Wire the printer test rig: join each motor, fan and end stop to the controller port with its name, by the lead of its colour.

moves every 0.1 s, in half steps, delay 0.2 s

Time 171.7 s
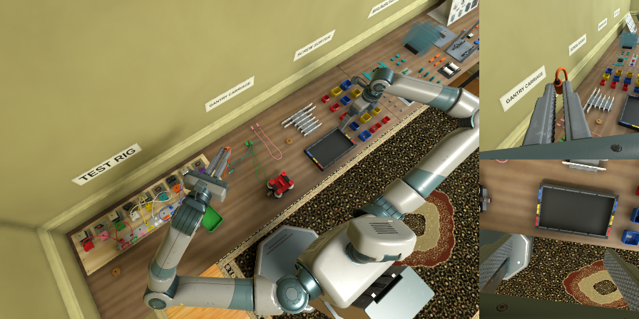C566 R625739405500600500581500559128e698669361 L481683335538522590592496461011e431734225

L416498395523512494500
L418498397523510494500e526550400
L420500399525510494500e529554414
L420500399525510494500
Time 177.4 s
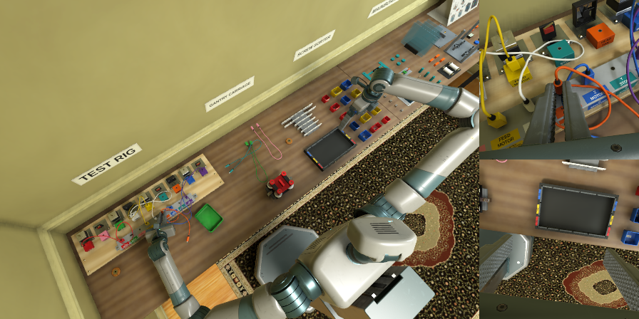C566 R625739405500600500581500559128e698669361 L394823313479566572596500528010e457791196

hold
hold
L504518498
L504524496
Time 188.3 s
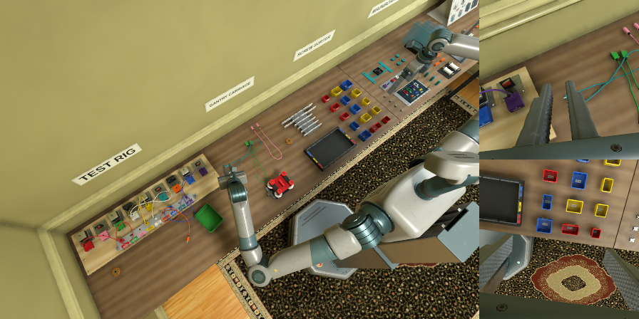C566 R695739457500600500581500559128e767669412 L480789369479565573596501528020e519779245

hold
hold
hold
hold
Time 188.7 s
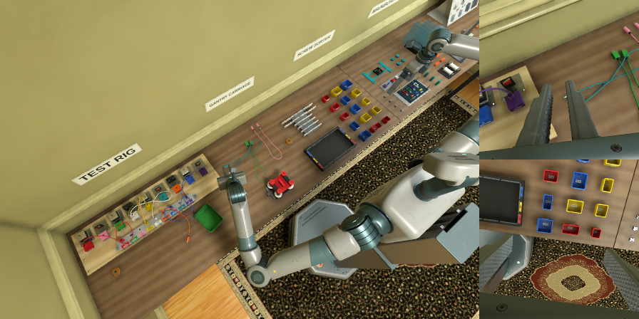C566 R694738456500600500581500559128e767669412 L479789368479565573596500528020e519779245

hold
L498502496498500500500
L489504487490502499500
L474508472480506498504
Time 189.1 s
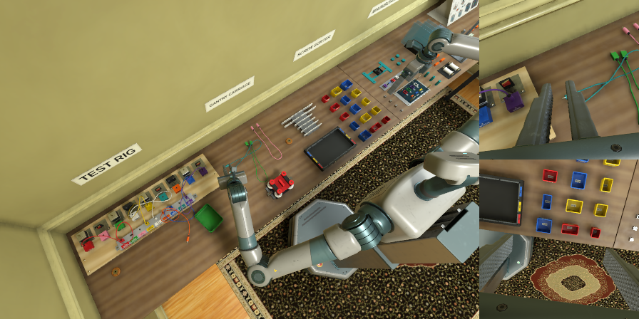C566 R694739456500600500581500559128e767669412 L479789368479565573596500528020e519779245

L450516448462514495500
L428524426447518492500
L415526411437522489500
L410528404435524489503
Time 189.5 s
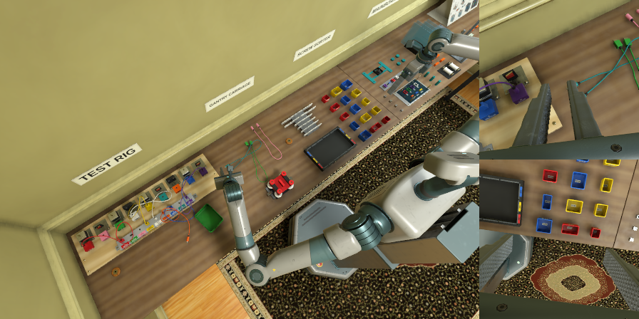C566 R694739456500600500581500559128e767669412 L475790364482574565597502524024e515774246

L410526398439518489500
L410526396445508491500
L411526392454494498500
L409528392461484507500
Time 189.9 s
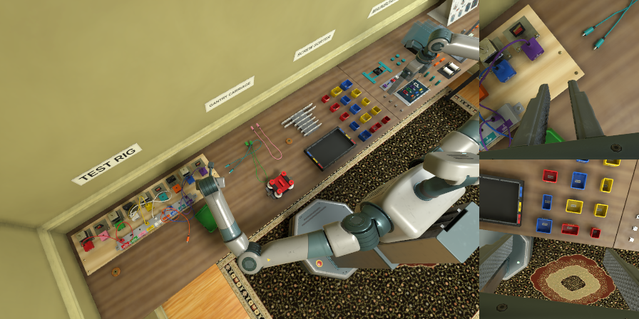C566 R694739456500600500581500559128e767669412 L457796345497595531600501509027e506760261

L411528388465482513500
L415530387465484513500
L429532382457494511500
L444536377447508506500
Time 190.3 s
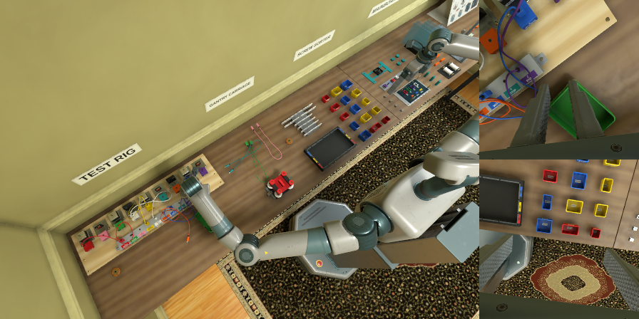C566 R694739456500600500581500559128e767669412 L440801326493600507599506516027e504756265

L460538372438524499500
L471540369432532492500
L480544376435534489500
L485550392441530487500
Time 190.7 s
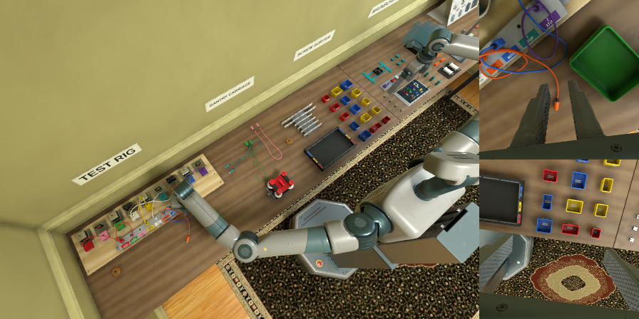C566 R694739456500600500581500559128e767669412 L431807304491597476599510506027e503753269

L490558425457522488500
L494566455474512494500
L498560480488506499500
L501546492
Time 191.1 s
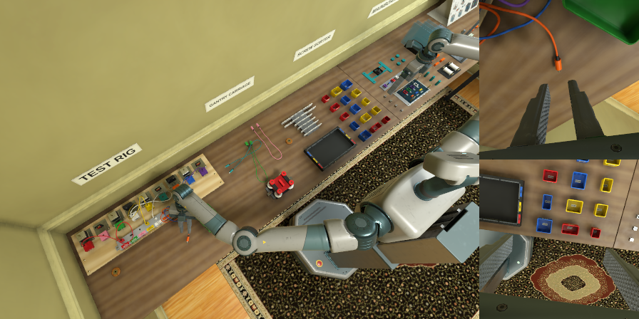C566 R694739456500600500581500559128e767669412 L428816287493585448599501488027e504756275

L502526496
hold
L502504500500500500500
hold
